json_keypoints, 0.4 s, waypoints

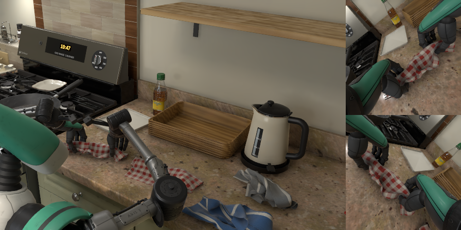R 575 54 928, -5 9 -99, 80 61 1, 9, tips 17 40 120, 21 62 124, 4 66 124, -13 65 122, -28 67 109. L 522 181 929, 2 -9 -100, -99 -12 -1, 23, tips 16 -32 122, 21 -68 124, 4 -73 125, -13 -68 122, -27 -71 109. Base. Camera -308 -752 1638, 77 48 -42, 54 -84 4
{"right": {"points": [581.2, 43.2, 1047.4, 563.3, 45.0, 927.9, 586.2, 62.3, 928.2], "thumb": [16.6, 40.4, 120.4], "index": [20.9, 62.0, 123.7], "middle": [4.2, 66.2, 123.8], "ring": [-12.6, 65.1, 122.0], "little": [-27.7, 66.9, 109.3]}, "left": {"points": [519.4, 192.3, 1048.1, 500.8, 178.4, 928.5, 543.5, 183.6, 928.9], "thumb": [16.0, -32.4, 122.5], "index": [21.0, -67.9, 124.5], "middle": [4.2, -73.1, 124.5], "ring": [-12.6, -68.5, 121.9], "little": [-27.3, -71.1, 109.4]}, "base": [0.0, 0.0, 0.000]}

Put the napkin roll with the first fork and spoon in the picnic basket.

{"right": {"points": [581.5, 43.1, 1045.3, 566.4, 47.3, 925.9, 582.3, 59.3, 926.0], "thumb": [17.1, 47.9, 118.7], "index": [21.0, 55.6, 122.3], "middle": [4.2, 59.6, 123.4], "ring": [-12.7, 60.8, 122.0], "little": [-27.7, 61.9, 109.3]}, "left": {"points": [519.8, 192.2, 1046.4, 511.9, 179.5, 926.9, 531.8, 181.9, 927.0], "thumb": [16.5, -46.0, 119.3], "index": [21.0, -59.9, 122.5], "middle": [4.2, -67.1, 123.5], "ring": [-12.6, -65.2, 121.9], "little": [-27.3, -68.1, 109.4]}}
